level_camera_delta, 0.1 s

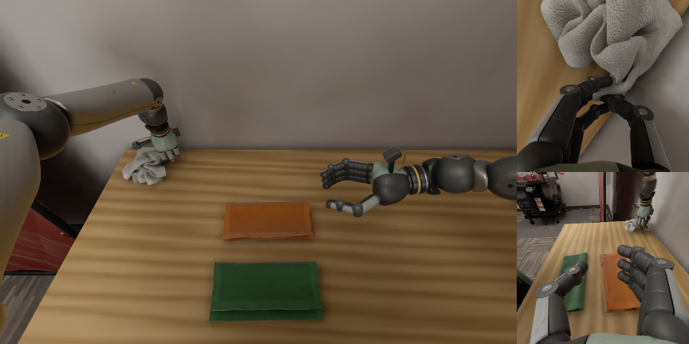R 162 412 303, -95 31 5, 4 -5 100, 44, tips 0 -32 145, 23 30 147, 0 30 147, -23 30 147. L -327 603 614, -11 96 25, -42 -27 87, 1, tips 0 7 143, 23 4 143, 0 -12 147, -23 8 142. Base. Head 0 49. Camera 1443, 0 75 66, 100 0 0

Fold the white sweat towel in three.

R500500500500500500501t500500500i500500500m500500500r500500500 L500497499500500500499t500485492i500503498m500513495r500501499 B500500500 E500501
